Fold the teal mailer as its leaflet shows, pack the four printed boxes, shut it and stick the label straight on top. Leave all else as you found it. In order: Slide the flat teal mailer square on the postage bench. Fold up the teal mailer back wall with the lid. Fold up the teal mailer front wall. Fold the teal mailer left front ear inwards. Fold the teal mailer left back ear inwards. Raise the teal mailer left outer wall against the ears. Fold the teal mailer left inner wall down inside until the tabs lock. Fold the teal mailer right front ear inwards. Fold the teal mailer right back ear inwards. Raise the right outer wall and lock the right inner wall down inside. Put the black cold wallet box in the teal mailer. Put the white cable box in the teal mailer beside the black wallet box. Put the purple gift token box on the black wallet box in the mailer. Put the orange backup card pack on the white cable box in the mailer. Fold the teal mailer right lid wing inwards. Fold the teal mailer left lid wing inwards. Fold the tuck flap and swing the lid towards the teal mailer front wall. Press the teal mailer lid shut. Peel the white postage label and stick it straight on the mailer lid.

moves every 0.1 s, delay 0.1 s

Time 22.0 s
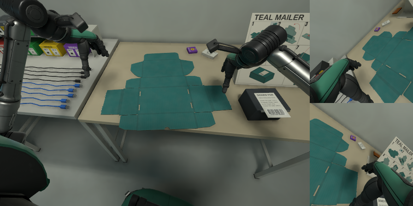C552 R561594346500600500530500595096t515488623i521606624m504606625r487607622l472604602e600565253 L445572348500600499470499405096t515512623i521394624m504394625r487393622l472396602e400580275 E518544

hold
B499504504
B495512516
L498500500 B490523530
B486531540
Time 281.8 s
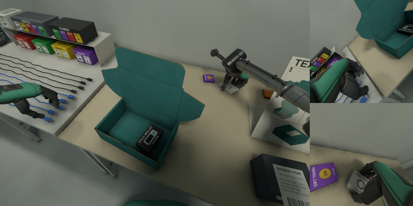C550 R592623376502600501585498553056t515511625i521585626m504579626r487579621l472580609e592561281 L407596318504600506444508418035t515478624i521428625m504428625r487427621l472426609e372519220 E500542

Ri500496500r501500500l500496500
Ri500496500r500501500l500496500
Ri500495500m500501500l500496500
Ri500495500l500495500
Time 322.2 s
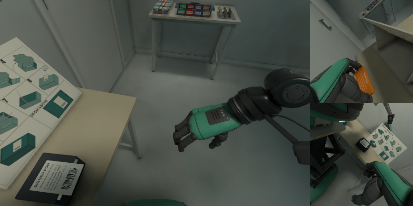C550 R526590285498600500400498495068t515505625i521588625m504587625r487588622l473587610e623544247 L320577307500600503482503402086t516502625i521401626m504402625r487407622l472404607e371521223 E500542

L502449500
L503449500
L506449501
L512451504e506480502
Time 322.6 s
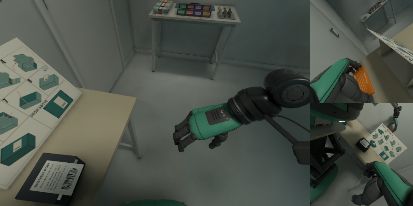C550 R526590285498600500400498495068t515505625i521588625m504587625r487588622l473587610e623544247 L322555307500600503482503402086t516502625i521401626m504402625r487407622l472404607e373515223 E500542

L520454507
L528458509
L532461510
L534462511
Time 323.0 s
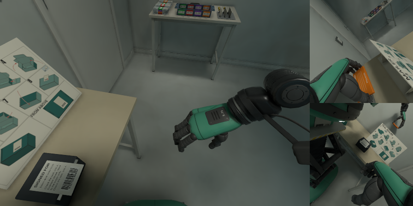C550 R526590285498600500400498495068t515505625i521588625m504587625r487588622l473587610e623544247 L332536310500600503482503402086t516502625i521401626m504402625r487407622l472404607e376506222 E500542

L532465511e510478499
L520478507
L507492502
hold
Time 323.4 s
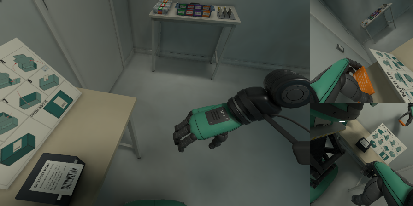C550 R526590285498600500400498495068t515505625i521588625m504587625r487588622l473587610e623544247 L341526313500600503483503402086t516502625i521401626m504402625r487407622l472404607e378500222 E500542

hold
hold
hold
B499500502
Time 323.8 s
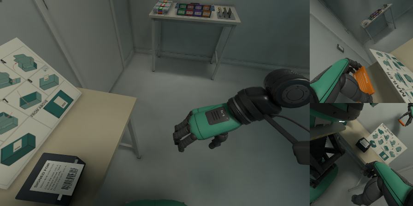C550 R526590285498600500400498495068t515505625i521588625m504587625r487588622l473587610e623544247 L341527313501600503482503402086t516502625i521401626m504402625r487407622l472404607e378500222 E500542

B495502507
B491504516
B485505525
B480506533
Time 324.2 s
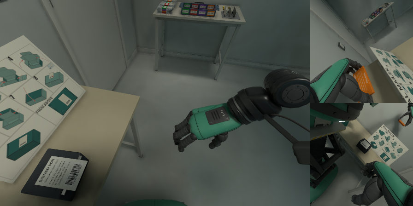C551 R526590284498600499400498495068t515505625i521588625m504587625r487588622l473587610e623544246 L341527313501600503482503402086t516502625i521401626m504402625r487406622l472404607e378500221 E500542

B476508541
B472510548
B467511555
B463511561
